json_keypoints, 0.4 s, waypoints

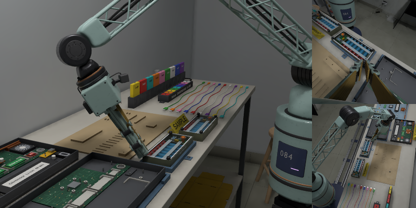R 807 -104 875, -45 28 -85, 53 85 -1, 10. Base. Camera 1403 696 1299, -61 -74 -28, -78 63 2
{"arm": {"points": [861.2, -137.2, 976.4, 799.0, -116.6, 874.7, 815.2, -90.9, 874.5]}, "base": [0.0, 0.0, 0.000]}

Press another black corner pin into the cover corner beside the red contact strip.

{"arm": {"points": [859.6, -135.9, 965.1, 800.7, -111.2, 863.0, 811.4, -94.3, 862.9]}}
